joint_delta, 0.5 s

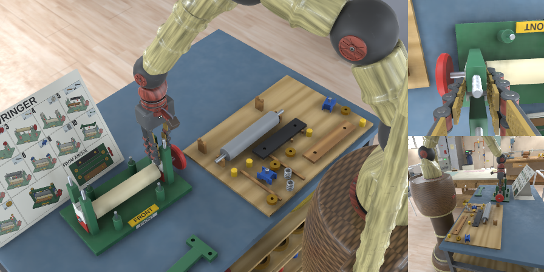R joints -14 34 32 80 2 33 16, 626 158 973, 0 2 -100, 6 100 2, 29. Torso joints 411. Base. Camera -245 782 2110, 52 -47 -71, -70 -71 -4

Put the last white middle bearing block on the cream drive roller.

R500508501494500496500492 B500500500
